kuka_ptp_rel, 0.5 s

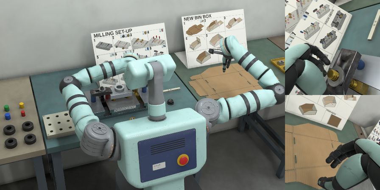R joints 131 126 -85 122 -141 118 -156, 417 -496 203, 0 0 -100, 69 -72 0, 28, tips 13 19 105, 20 59 105, 6 60 105. L joints 111 35 -66 98 94 -91 86, 548 -84 111, -1 -3 -100, -86 50 -1, 30, tips 12 -10 91, 13 -69 91, 5 -36 60. Torso joints 113. Base. Camera -815 448 1135, 74 -31 -60, -35 -93 4

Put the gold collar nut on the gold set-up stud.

L: PTP_REL {A1 2.44, A2 0.30, A3 0.93, A4 -1.28, A5 3.25, A6 -1.41, A7 -0.53}
L: GRIP(29.9)
L: SET_middle({middle_x 0.0, middle_y -0.1, middle_z 1.7})
